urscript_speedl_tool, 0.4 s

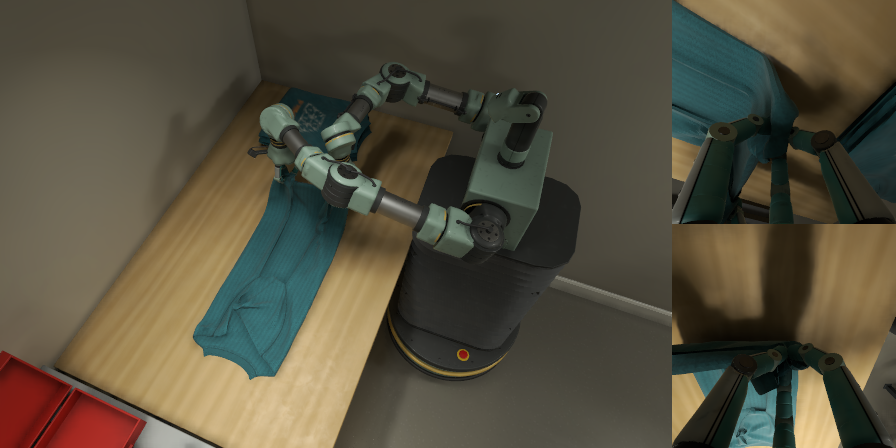R -15 1164 872, 1 100 0, 61 0 -79, 4, tips 0 -3 147, 8 8 147, -13 8 141. L -184 1164 940, 0 100 0, -61 0 79, 1, tips 0 0 145, 15 -7 141, -2 -9 146. Base. Camera 1297, -2 84 54, 100 3 0

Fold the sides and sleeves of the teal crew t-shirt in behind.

speedl(in_tool([0.003, 0.002, 0.000, 0.00, 0.00, 0.00]), a=5) # right
rq_move(205) # right
set_thumb([0.000, 0.000, 0.000]) # right
set_index([0.000, 0.000, 0.000]) # right
set_middle([0.000, 0.000, 0.000]) # right
speedl(in_tool([-0.002, 0.003, 0.000, 0.00, 0.00, 0.00]), a=5) # left
rq_move(205) # left
set_thumb([0.000, 0.000, 0.000]) # left
set_index([0.000, 0.000, 0.000]) # left
set_middle([0.000, 0.000, 0.000]) # left
set_base([0.000, 0.000, 0.000])
